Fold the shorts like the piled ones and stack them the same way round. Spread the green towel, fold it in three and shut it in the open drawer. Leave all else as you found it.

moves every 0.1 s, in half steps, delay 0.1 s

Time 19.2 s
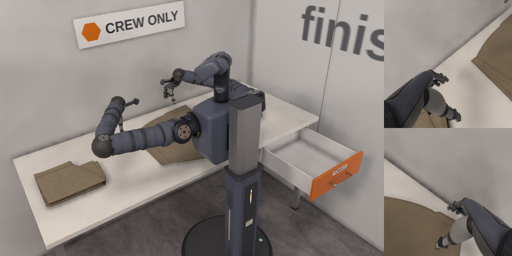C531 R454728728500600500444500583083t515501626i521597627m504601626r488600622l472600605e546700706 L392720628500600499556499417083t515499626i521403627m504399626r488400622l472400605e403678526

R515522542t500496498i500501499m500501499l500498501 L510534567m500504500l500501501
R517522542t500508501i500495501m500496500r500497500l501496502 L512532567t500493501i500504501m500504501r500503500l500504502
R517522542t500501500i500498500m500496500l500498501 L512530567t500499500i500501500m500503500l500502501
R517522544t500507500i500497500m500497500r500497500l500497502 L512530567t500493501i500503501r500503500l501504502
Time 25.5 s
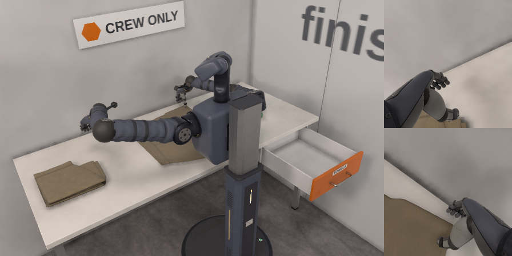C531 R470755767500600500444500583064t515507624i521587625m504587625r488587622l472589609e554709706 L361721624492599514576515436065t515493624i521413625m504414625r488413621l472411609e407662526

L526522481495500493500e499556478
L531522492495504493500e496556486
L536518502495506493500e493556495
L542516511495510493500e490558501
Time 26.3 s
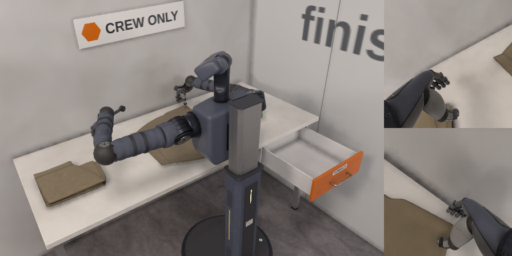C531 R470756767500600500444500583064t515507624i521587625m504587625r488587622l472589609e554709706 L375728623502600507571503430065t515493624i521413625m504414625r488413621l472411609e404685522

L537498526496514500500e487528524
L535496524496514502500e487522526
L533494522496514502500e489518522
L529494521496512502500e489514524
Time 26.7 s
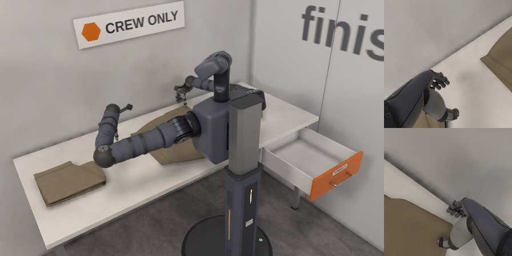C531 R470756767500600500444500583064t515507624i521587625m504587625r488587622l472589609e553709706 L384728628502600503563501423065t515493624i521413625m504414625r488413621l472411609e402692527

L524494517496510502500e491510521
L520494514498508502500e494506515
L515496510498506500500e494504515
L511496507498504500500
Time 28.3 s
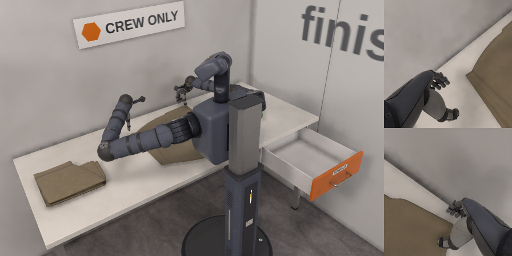C531 R470756766500600500445500584064t515507624i521587625m504587625r488587622l472589609e554709706 L396731657501600500556499417065t515493624i521413625m504414625r488413621l472411609e395708561

L510528551
L512530547
L512530545
R502502500 L509532543
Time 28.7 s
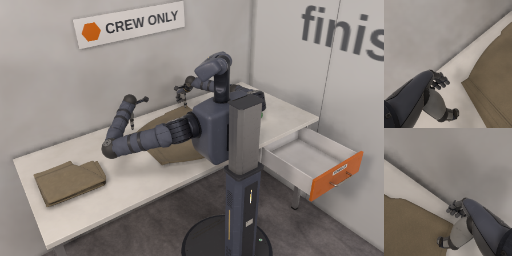C531 R470756766500600500445500584064t515507624i521587625m504587625r488587622l472589609e554709706 L398737668500600499555499416065t515493624i521413625m504414625r488413621l472411609e396712572

L509534539
L508534535
R500500498 L508534535
L508538531
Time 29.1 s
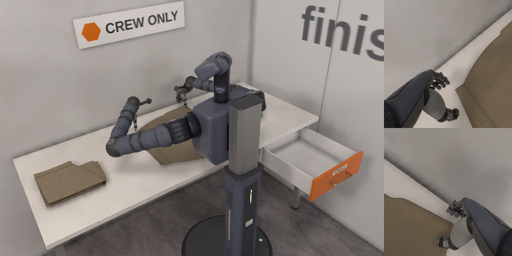C531 R470756766500600500445500584064t515507624i521587625m504587625r488587622l472589609e554710706 L400744677500600499555500416065t515493624i521413625m504414625r488413621l472411609e399716580

R500504500 L508540529
R500508500 L505546526
R500512500 L505550522
R500514500 L503540512
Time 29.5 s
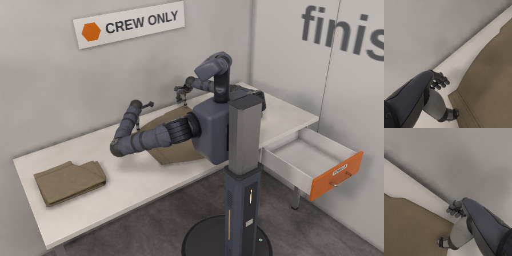C531 R470757766500600500445500584064t515507624i521587625m504587625r488587622l472589609e554710706 L402754684500600499555500416065t515493624i521413625m504414625r488413621l472411609e402720585

R500514500 L502522504
R500512498 L500514500
R500510498 L500510500
R500508500 L500506500
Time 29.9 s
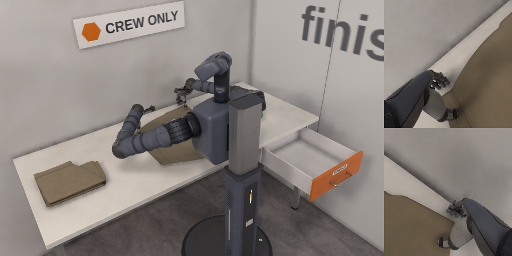C531 R470760766500600500445500584064t515507624i521587625m504587625r488587622l472589609e554711706 L402760686500600500555500416065t515493624i521413625m504414625r488413621l472411609e403723586

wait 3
R500502500 L500502500
R500504500 L500504500
L500506500
R500506500 L500508500t500500501
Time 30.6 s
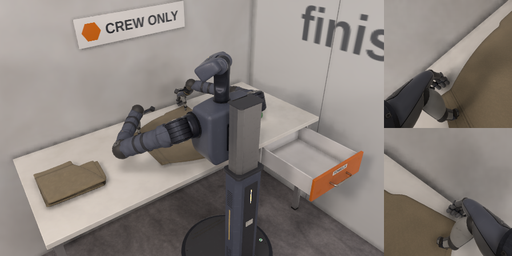C531 R470761766500600500445500584065t515507624i521587625m504587625r488587622l472589609e553712705 L402761686500600500555500416065t515493624i521413625m504414625r488413621l472411609e404724586

hold
R500506500t499500501
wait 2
Rt500502500i500498500m500497500r500498500l500498500 Lt500499500i500502500m500502500r500502500l500502500
Rt500507499i500495500m500498500r500494500l500495500 Lt500498500i500503500m500501500r500506500l500506500
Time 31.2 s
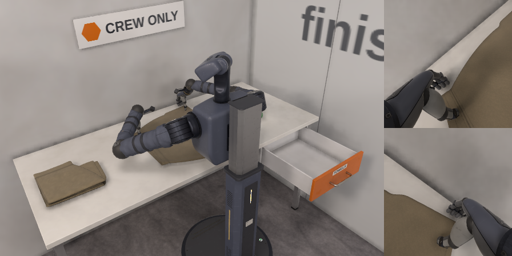C531 R470761766500600500445500584064t515508625i521587625m504587625r488587622l472589609e553712705 L402761686500600500555500416064t515493625i521413625m504414625r488413621l472411609e404724586

Rt500500499i500498500m500498500r500498500l500499500 Lt501486499i500509500m500504500r500506500
Rt500508500i500495500m500497500r500494500l500495500 Lt500499500i500502500m500501500r500502500l500501500
Rt500502500i500499500r500499500l500499500 Lt501488499i500506500m500504500r500504500l500503500
Rt500507500i500497500m500499500r500496500l500495500 Lt500499500i500498500m500502500r500499500l500499500
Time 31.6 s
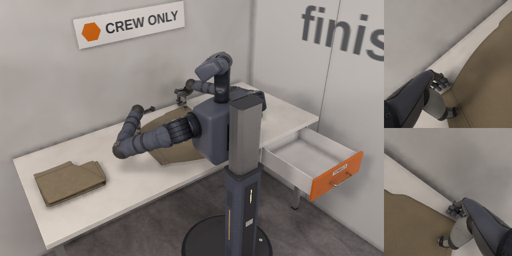C531 R470761766500600500445501584057t515510624i521582625m504583625r488582622l472583609e553712705 L402761685500600499555500416056t515489625i521419625m504416625r488418621l472416609e404724586

Rt500503500m500497500r500499500l500499500 Lt500497500i500501500m500504500r500501500l500501500
Rt500507500i500496500m500498500r500495500l500496500 Lt500495500i500503500m500502500r500505500l500505500
Rt501518498i500491499m500495499l500496500 Lt500498500i500501500r500501500l500501500
Rt500505500i500498500m500499500l500497500 Lt500493500i500503500m500501500r500505500l500505500
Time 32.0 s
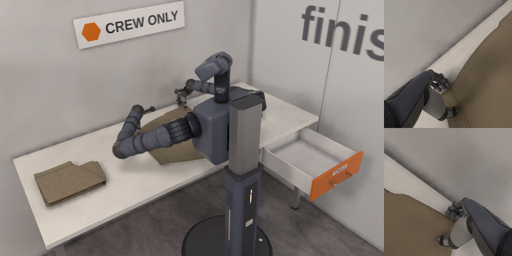C531 R470761766500600499445501584052t515512624i521578625m504581625r488578622l472580609e553712705 L402761685500600500555500416052t515488624i521422625m504420625r488422622l472420609e404724586

Rt501512499i500494500m500496500r500496500l500496500 L498508500t500496500i500501500m500503500r499500500l500499500
Rt499496501i500503501m500499501r500502500l500502500 Lt500490499i500505500r500504500l500504500
Rt499496500i500502500 Lt501479496i500511498m500506499r500504500l500504500
Rt499494500 Lt502475495i500513498m500507499r500505500l500505500
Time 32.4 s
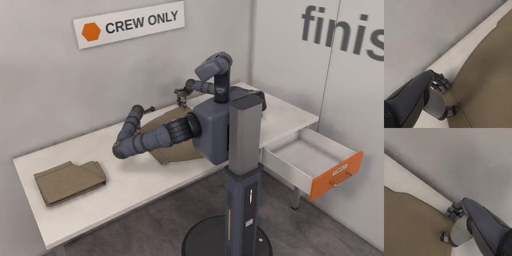C531 R470761766500600500445500584042t515520624i521575626m504578625r488576622l472578609e553712705 L402761685500600500555500416045t515483624i521425625m504423625r487424622l472422609e404724586

Rt499497501i500499500m500497500r500498500l501499500 Lt501483497m500506499r500505500l500505500
Rt500503500i500497500m500499500r500493500l501494500 Lt500495500m500505500r500507500l500506500
Rt500511499i500494499m500498499 Lt499502501i500502500r500507500l500507500
Rt501518497i500491499m500496499l500495500 Lt499505502i500500501
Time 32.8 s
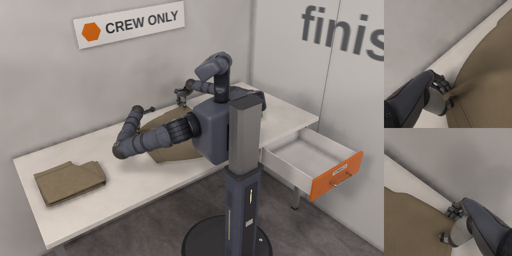C531 R470761766500600500445500584042t515518624i521575625m504576625r488573622l473576609e553712705 L402761685500600500555500416017t517465621i521436623m504430624r488432622l472430609e404724586

Rt501518497i500491499m500495499r500498500 Lt499505502m500501500r500503500l500504500
Rt501517496i500491498m500494499r500497500l500496500 Lt499507502i500498501m500500501r500499500l500499500
R500504502t500507498i500495499r500495500l500495500 L500504500t499510502i500495501m500497501r500495500l500495500
Rt499500500i500498500m500497500r500495500l500495500 Lt499511502i500493501m500496501r500492500l500491500e498494496
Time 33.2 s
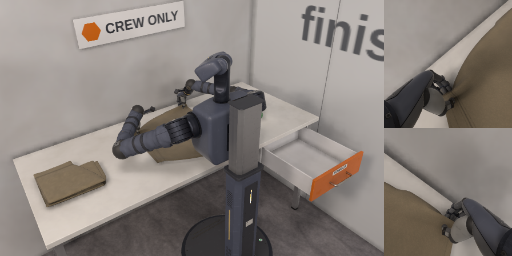C531 R470761766500600500445500584014t517538621i521564624m504570624r488569622l473571609e553712705 L402761686500600500555500416020t516468623i521434625m504431625r487434622l472433609e404724586

Rt499495502i500501501r500496500l500496500 Lt499511502i500493501
Rt499494502m500499501r500497500 Lt500509501i500495500
Rl500498500 Lt500508501i500498500
Rt499495502i500501501r500498500l500498500 Lt500507501
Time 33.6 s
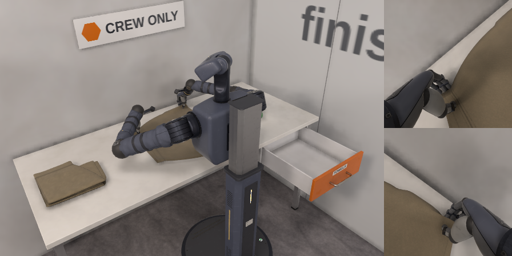C531 R470761766500600500445500584016t516535622i521564624m504568625r488564622l472566610e553712705 L402761686500600500555500416035t515477624i521427625m504427626r487427622l472425609e403723586

L500508498500500500500t500503501m500501500r500503500l501503500
Rt499494501i500502500r500501500l500501500 Lt500493499i500504499m500503499r500506500l501506500
Rt499492501i500504500m500501500r500505500l500505500 L500508498t501485497i500507498m500505498
Rt499491501i500505500m500502500r500508500l500508500 Lt501480495i500510498m500506498
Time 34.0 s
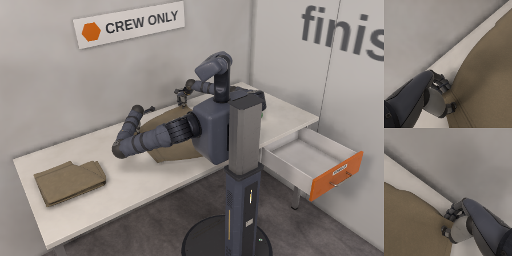C531 R470761766500600500445500584020t516532623i521565625m504568625r488564622l472566610e553712705 L402761686500600500555500416032t515476624i521429625m504429625r487431622l473429610e403723585

Rt499492501 Lt501487497i500507499r500502500l500502500
Rt500492501 Lt500496499i500503500m500502500r500502500l500503500
Rt500492501 Lt500503502i500500501r500503500l500504500
Rt500500501r500495500l500495500 Lt499504502i500499501m500500501r500502500l500502500
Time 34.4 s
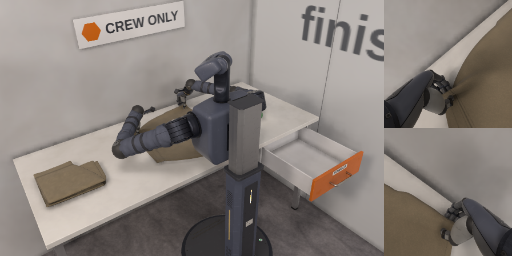C531 R470761766500600500445500584029t515526623i521570625m504570625r488571622l472573610e553712705 L402761686500600500555500416012t516462621i521436624m504434624r487434622l473433610e403723585

Rt500509499i500496500m500498500 Lt499507502i500498501m500499501r500499500l500499500
Rt500502500i500499500m500499500 Lt499510502i500497501m500498501r500496500l500496500
Rt501511497i500493498m500496499r500497500l500497500 Lt499510502i500497501r500496500l500496500
Rt502521493i500487497m500493498r500497500l500497500 Lt499506502i500500501m500501501r500499500l500499500
